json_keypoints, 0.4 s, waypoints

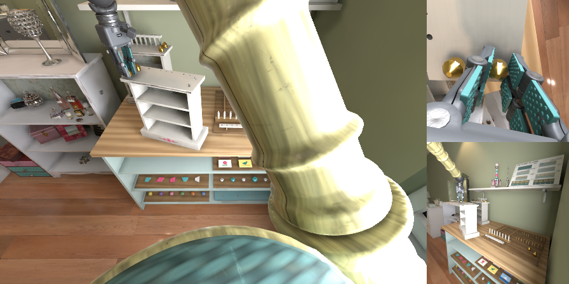R 843 -5 332, -1 0 -100, -53 85 0, 21. Base. Camera 123 -33 614, 63 -29 -73, -42 -91 0
{"arm": {"points": [844.2, -4.4, 452.4, 854.0, -22.4, 332.4, 832.2, 12.4, 332.5]}, "base": [0.0, 0.0, 0.000]}

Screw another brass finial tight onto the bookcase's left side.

{"arm": {"points": [843.3, -4.5, 450.1, 867.2, -15.5, 330.1, 818.1, 4.4, 330.2]}}
